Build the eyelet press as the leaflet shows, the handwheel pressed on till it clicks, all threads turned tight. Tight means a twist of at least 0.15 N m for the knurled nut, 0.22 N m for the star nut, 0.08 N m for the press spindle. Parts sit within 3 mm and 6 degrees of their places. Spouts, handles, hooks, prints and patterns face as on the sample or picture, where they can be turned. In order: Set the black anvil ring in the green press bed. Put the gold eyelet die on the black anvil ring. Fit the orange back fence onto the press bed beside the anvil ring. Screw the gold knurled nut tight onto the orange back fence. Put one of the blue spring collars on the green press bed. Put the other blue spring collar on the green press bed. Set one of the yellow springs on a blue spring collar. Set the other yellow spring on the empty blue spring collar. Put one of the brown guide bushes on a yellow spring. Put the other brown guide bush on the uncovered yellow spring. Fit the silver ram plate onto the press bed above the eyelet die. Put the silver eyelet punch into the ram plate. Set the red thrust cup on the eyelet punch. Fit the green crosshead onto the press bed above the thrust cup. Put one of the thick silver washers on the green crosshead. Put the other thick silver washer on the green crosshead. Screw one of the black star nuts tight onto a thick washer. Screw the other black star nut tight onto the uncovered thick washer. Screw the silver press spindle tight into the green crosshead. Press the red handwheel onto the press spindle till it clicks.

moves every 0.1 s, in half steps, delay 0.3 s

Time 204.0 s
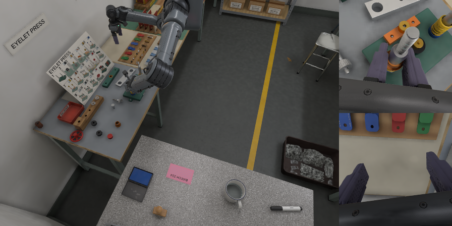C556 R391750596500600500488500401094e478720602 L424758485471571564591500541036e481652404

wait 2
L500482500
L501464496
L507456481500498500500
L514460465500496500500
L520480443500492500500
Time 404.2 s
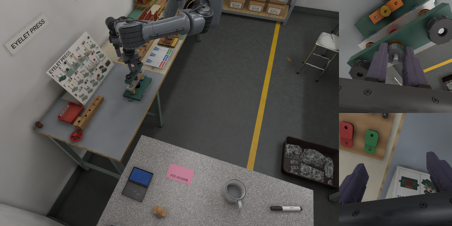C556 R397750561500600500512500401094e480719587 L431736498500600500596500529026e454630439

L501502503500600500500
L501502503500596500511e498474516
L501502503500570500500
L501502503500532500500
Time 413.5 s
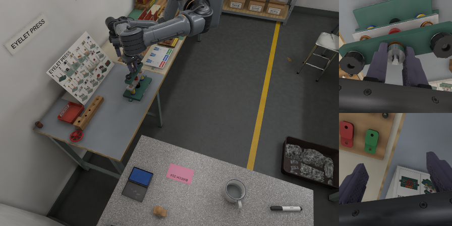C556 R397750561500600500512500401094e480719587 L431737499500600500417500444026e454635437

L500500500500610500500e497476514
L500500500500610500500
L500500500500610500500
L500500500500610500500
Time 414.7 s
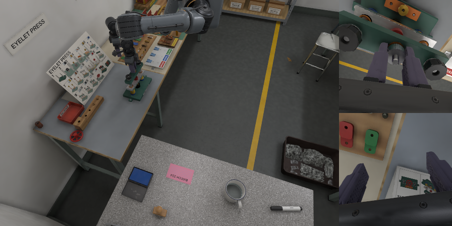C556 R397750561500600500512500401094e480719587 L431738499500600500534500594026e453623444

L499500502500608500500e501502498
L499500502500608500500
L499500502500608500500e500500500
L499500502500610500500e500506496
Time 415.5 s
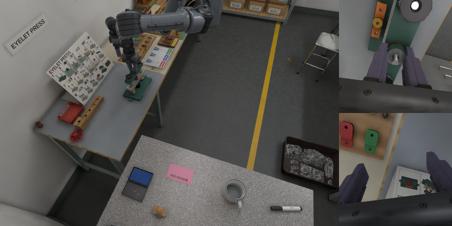C556 R397750561500600500512500401094e480719587 L431738499500600500590500457026e453623444

L501500503500518500500
hold
hold
hold
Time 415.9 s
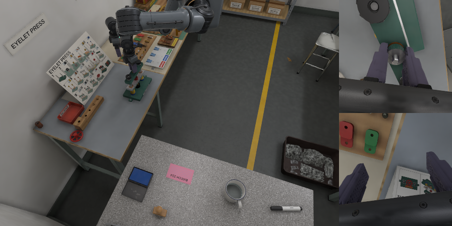C556 R397750561500600500512500401094e480719587 L431738499500600500560500420037e452621446

hold
hold
L500500500500454500500e501506492
L500500500500408500500
L498500499500392500500
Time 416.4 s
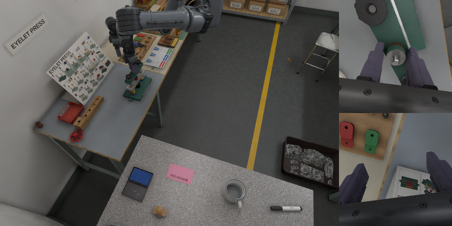C556 R397750561500600500512500401094e480719587 L431738499500600500559500420037e452621446

L498500499500390500500e503522482
L501500498500390500500
L500500500500392500500
L500500500500392500500e503520488
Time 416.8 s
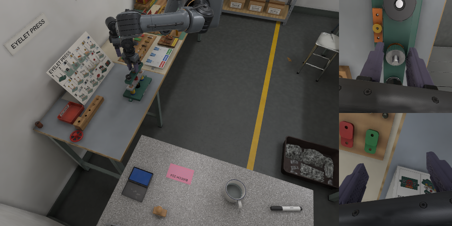C556 R397750561500600500512500401094e480719587 L431738499500600500596500473037e453625443

L500500500500392500500
L500500500500392500500
L502500501500390500500
L500500500500390500500e502518494
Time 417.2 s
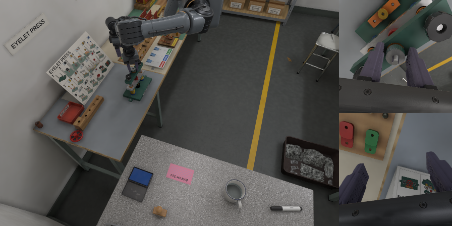C556 R397750561500600500512500401094e480719587 L431738499500600500585500553037e453630440

L500500500500392500500
L500500500500392500500
L500500500500390500500
L500500500500390500500e502516494
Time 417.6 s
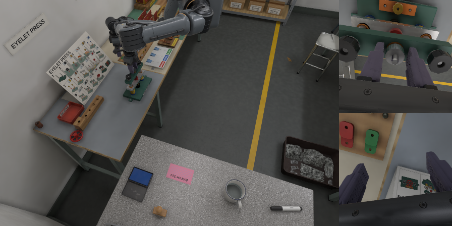C556 R397750561500600500512500401094e480719587 L431738499500600500517500598037e454635437

Re500498500 L500500500500392500500
L500502500500392500500
L500502500498390499500e497502501
Re502500501 L500498500500390500500e496488505
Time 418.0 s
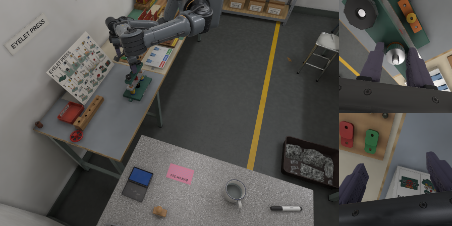C556 R397750561500600500512500401094e481718587 L431737499500600501439499579037e455640436

L498500499500390500500
Re502500501 L500500500500390500500e500500500
Re501500498 L500500500500392500500e499492504
L500500500500392500500
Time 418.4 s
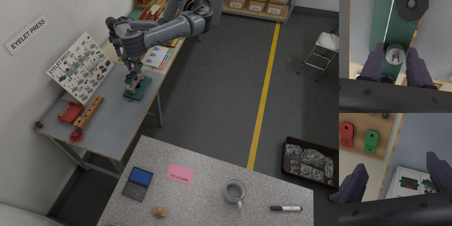C556 R397750561500600500512500401094e480719587 L431738499500600500400500507037e455641436

L500500500500396500484e501506498
L500500500500424500500
L500500500500466500500e499494502
L502502501501528498500
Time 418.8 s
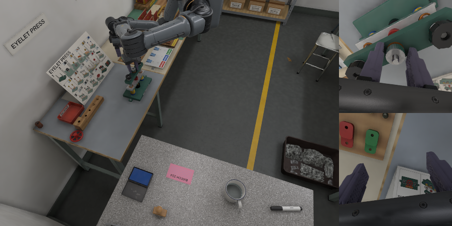C556 R397750561500600500512500401094e480719587 L431738499500600500427500431037e455641436

L500500500500584500500
L500500500500606500500
L500500500500608500500e497478507
L500500500500610500490
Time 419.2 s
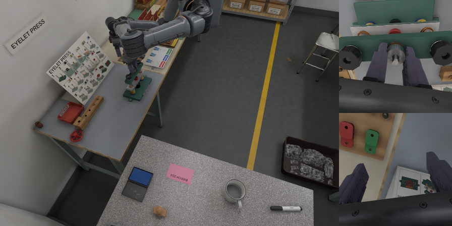C556 R397750561500600500512500401094e480719587 L431738499500600500430500428027e455639436

L500500500500610500500
L500500500500608500500e497476507
L500500500500608500500
L500500500500610500500
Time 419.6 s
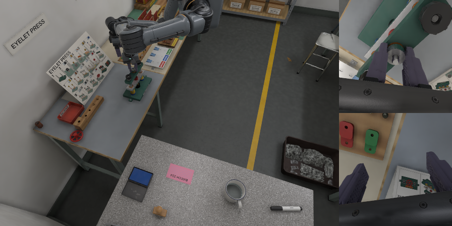C556 R397750561500600500512500401094e480719587 L431738499500600500400500504027e454635438

L500500500500610500500e497476512
L500500500500610500500
L500500500500610500500
L500500500500608500500e497474518
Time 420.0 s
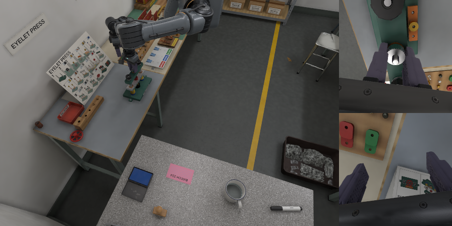C556 R397750561500600500512500401094e480719587 L431738499500600500436500576027e453630440

L499500502500608500500
L499500502500610500500
L499500502500610500500e499496504
L499500502500608500500
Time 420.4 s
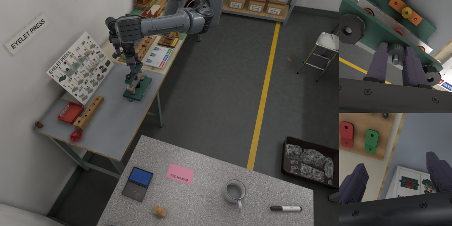C556 R397750561500600500512500401094e480719587 L431738499500600500513500599027e453625443

L499500502500608500500e499506497
L499500502500610500500
L499500502500610500500e500500500
L499500502500610500500e501502498
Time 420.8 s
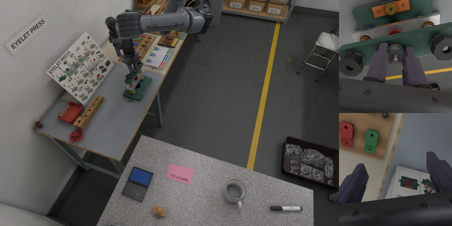C556 R397750561500600500512500401094e480719587 L431738499500600500582500557027e453624444

L499500502500608500500
L499500502500608500500e500502496
L499500502500604500510
L499500502500574500500
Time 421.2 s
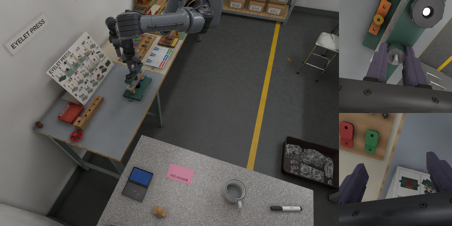C556 R397750561500600500512500401094e480719587 L431739499500600500597500476027e453623444

L499500502500542500500
L500500500500518500500
hold
L501500498500500500500
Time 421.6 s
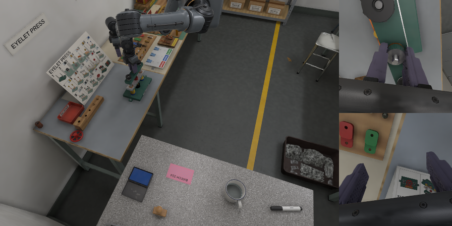C556 R397750561500600500512500401094e480719587 L431739499500600500563500423036e452623445

hold
hold
hold
L500500500500454500500
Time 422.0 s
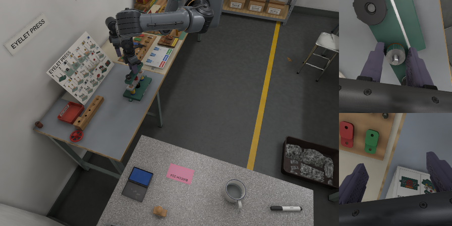C556 R397750561500600500512500401094e480719587 L431739499500600500559500419037e452623445

L500500500500408500500
L500500500500392500500
L500500500500390500500
L502500501500390500500e503520488
L500500500500392500500
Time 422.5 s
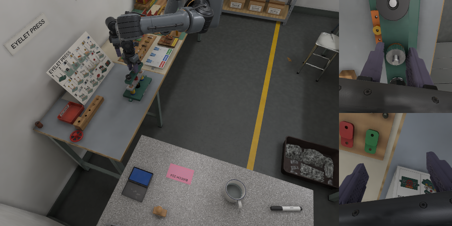C556 R397750561500600500512500401094e480719587 L431738499500600500593500463037e453627442

L500500500500392500500
L500500500500392500500
L500500500500390500500e502518494
L500502500500390500500
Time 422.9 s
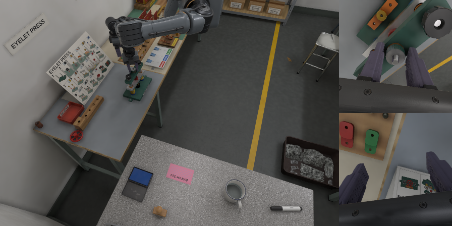C556 R397750561500600500512500401094e480719587 L431739499500600500590500544037e453632439

L500500500500392500500
L500500500500390500500
L500500500500390500500
Re500498500 L500500500500392500500e501516496
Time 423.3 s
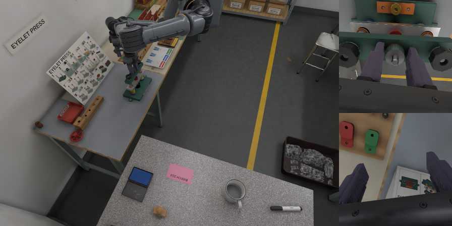C556 R397750561500600500512500401094e480719587 L431739499500600500528500596037e454637437

L500500500500392500500
Re499500502 L500500500500390500500e501510498
Re501502503 L500500500500390500500e499494504
L500500500500392500500
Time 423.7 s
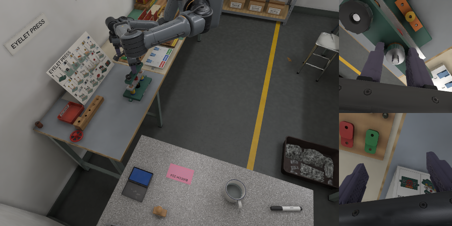C556 R397750561500600500512500401094e480719587 L431738499500600500447499585037e455641436

Re499500502 L500500500500392500500e500504500
Re499500504 L500500500501390498500e499492504
L500500500501390498500
Re499500502 L500500500500392500500e500506500
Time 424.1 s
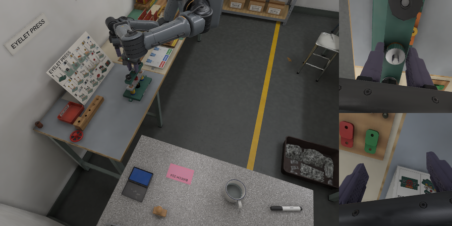C556 R397750561500600500512500401094e480719587 L431739499499600500402499518037e455641436

Re500500500 L500500500500392500500e499492504
L500500500500396500484
L500500500500426500500
L500500500500466500500
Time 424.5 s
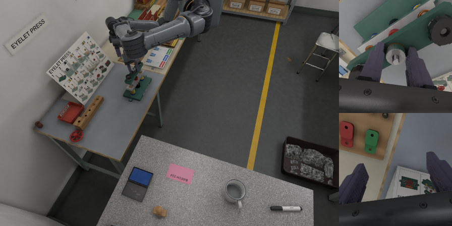C556 R397750561500600500512500401094e480719587 L431739499500600500421500439037e455640436

L500500500500528500500e498488506
L500500500500582500500
L500500500500606500500
L500500500500610500500e496476509
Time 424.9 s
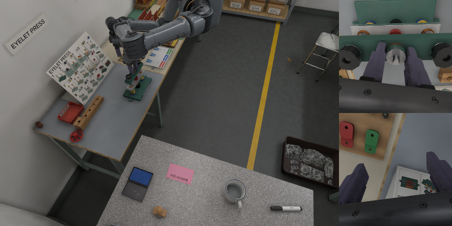C556 R397750561500600500512500401094e480719587 L431739499500600500437500422026e455641436

L500500500500608500500
L500500500500610500490
L500500500500610500500
L500500500500608500500e496474511
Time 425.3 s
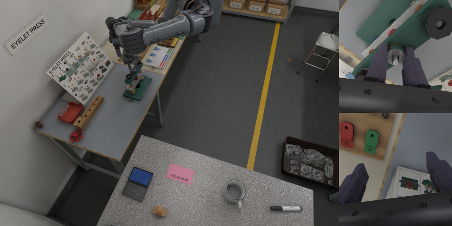C556 R397750561500600500512500401094e480719587 L431739499500600500400500493026e454636437

Re500500496 L500500500500608500500
L500500500500610500500
L500500500500610500500
L500500500500608500500e497476514
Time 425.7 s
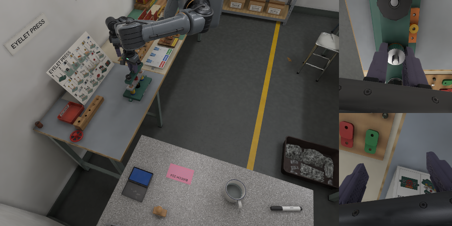C556 R397750561500600500512500401094e480719587 L431739499500600500428500569026e453631439

L500500500500608500500
L500500500500610500500
L500500500500610500500
L499500502500610500500e499492504
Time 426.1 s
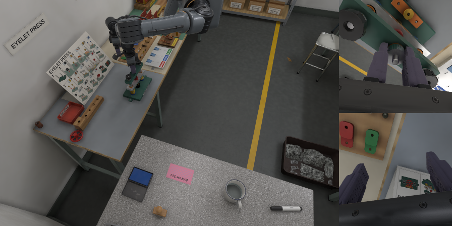C556 R397750561500600500512500401094e480719587 L431739499500600500503500600026e453627442

L499500502500608500500
L499500502500608500500e500500500
L499500502500610500500
L499500502500610500500e500498500
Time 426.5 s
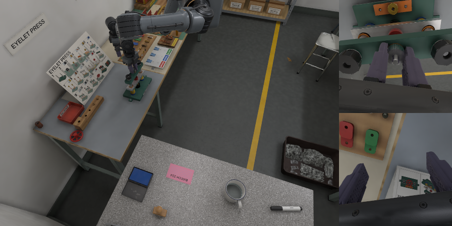C556 R397750561500600500512500401094e480719587 L431739499500600500576500565026e452624444

L499500502502610501500e501502498
L499500502500608500500e500498500
L499500502500608500500e500504494
L499500502500604500511
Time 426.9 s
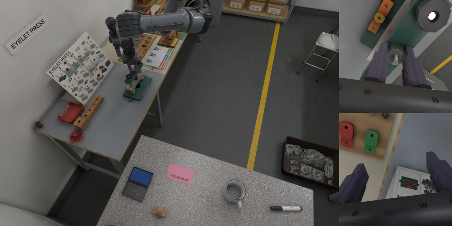C556 R397750561500600500512500401094e480719587 L431739499500600500599500487026e452624444

L499500502500574500500
L500500500502542501500
L500500500500518500500
hold
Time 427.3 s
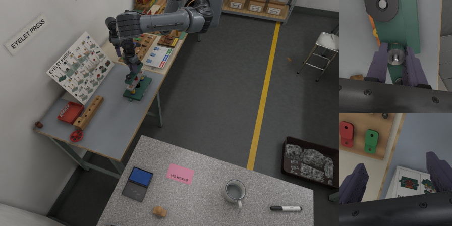C556 R397750561500600500512500401094e480719587 L431739499500600500566500425026e452624445

hold
hold
L502500501
hold
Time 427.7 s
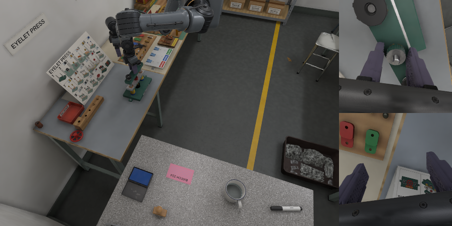C556 R397750561500600500512500401094e480719587 L431739499500600500559500420037e452623445

hold
hold
L500500500500454500500
L500500500500408500500
L500500500500392500500
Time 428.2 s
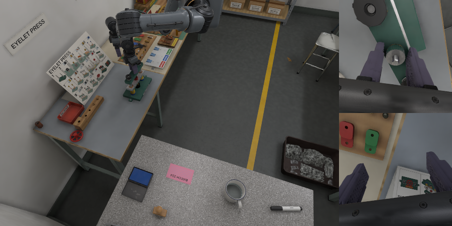C556 R397750561500600500512500401094e480719587 L431739499500600500560500420037e452623445

L498500499500392500500
L498500499500392500500e504522484
L500500500500390500500
L500500500500390500500e503518486
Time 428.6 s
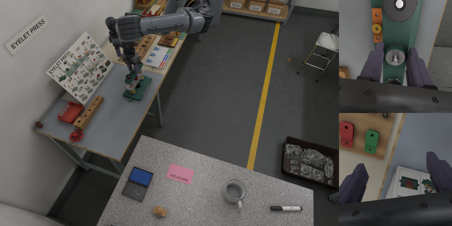C556 R397750561500600500512500401094e480719587 L431739499500600500596500473037e453629442

L500500500500392500500
L500500500500392500500
L500502500500390500500
L500500500500390500500e503516493
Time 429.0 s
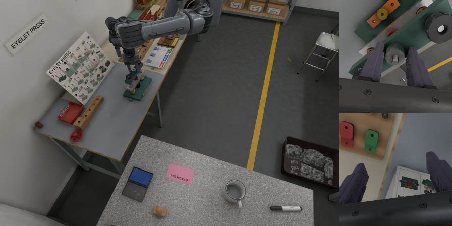C556 R397750561500600500512500401094e480718587 L431739499500600500585500553037e453633439

L500500500500392500500
L500500500500392500500
L500500500500390500500
L500500500498392499500
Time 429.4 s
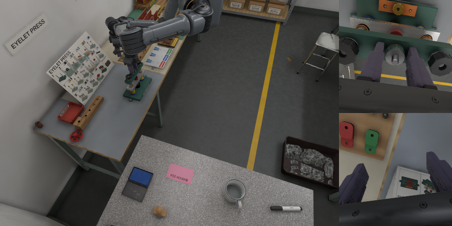C556 R397750561500600500512500401094e481718587 L431739499500600501517499598037e454638437

L500500500498392499500e497508501
L500500500500390500500e497490501
L500500500500390500500
L500500500500390500500e501504498
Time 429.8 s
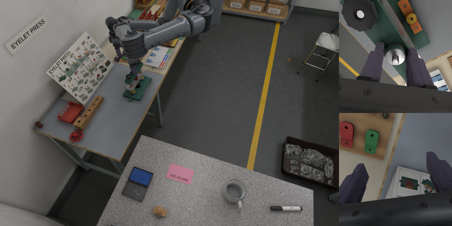C556 R397750561500600500512500401094e480719587 L431739499500600500439500579037e455642436

L502502501500392500500e497492501
L500498500500392500500
L500500500500390500500e501504498
L500502500500390500500e497492501
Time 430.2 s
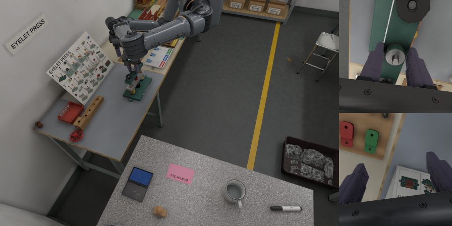C556 R397750561500600500512500401094e480719587 L431739499500600500400500507037e455641436

L500498500500398500484
L500498500500426500500
L500502500500466500500
L500502500500526500500e497490501
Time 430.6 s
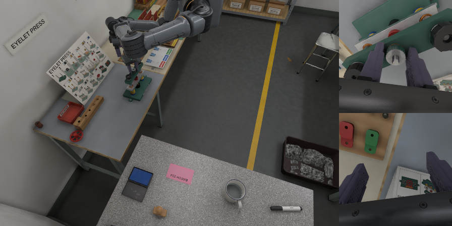C556 R397750561500600500512500401094e480719587 L431739499500600500427500431037e455641436

L500500500500578500500
L500500500500602500500
L500500500500606500500e496480509
L500500500500604500490
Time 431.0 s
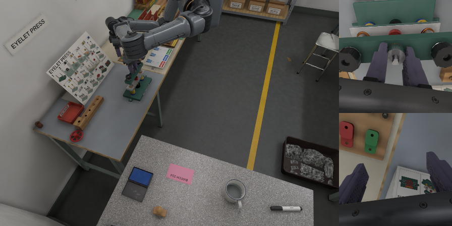C556 R397750561500600500512500401094e480719587 L431739499500600500431500427027e455641436

L500500500500604500500
L500500500500604500500e496476509
L500500500500604500500
L500500500500604500500
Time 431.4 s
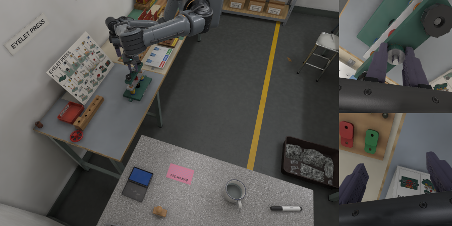C556 R397750561500600500512500401094e480719587 L431739499500600500400500499027e454637437

L500500500500598500500
L500500500500572500500e497482514
L500500500500540500500
L500500500500518500500
